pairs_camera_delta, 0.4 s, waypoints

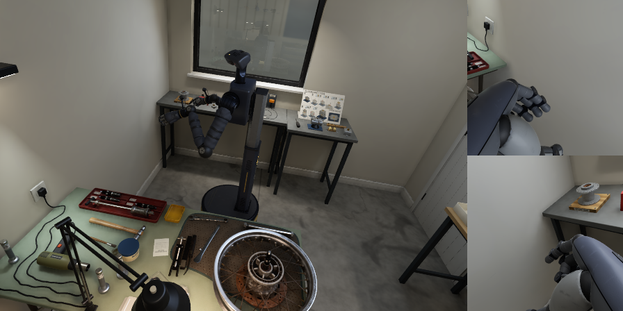R -361 -427 2198, -84 54 7, -28 -55 79, 49, tips 15 3 124, 15 91 125, 6 44 74, -10 40 66, -21 39 59. L -495 -267 1850, -65 12 75, 69 -33 65, 49, tips 15 -15 124, 21 -79 126, 4 -79 125, -13 -79 122, -27 -81 109. Base. Camera 1157, 11 -83 -54

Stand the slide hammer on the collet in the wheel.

R: position x=+0 y=+0 z=+0 rotation rx=+0.3 ry=+0.2 rz=-0.1 grip=-1 thumb thumb_x=+0 thumb_y=+0 thumb_z=+0 index index_x=+0 index_y=-1 index_z=+0 middle middle_x=+0 middle_y=+0 middle_z=-1 ring ring_x=+0 ring_y=+1 ring_z=-1 little little_x=+0 little_y=+0 little_z=+0 | L: position x=-1 y=+1 z=+0 rotation rx=+0.1 ry=+0.0 rz=+0.0 grip=-1 thumb thumb_x=+0 thumb_y=+0 thumb_z=+0 ring ring_x=+0 ring_y=+0 ring_z=+0 little little_x=+0 little_y=+0 little_z=+0 | base forward=+90 left=+11 turn_left=+15.1
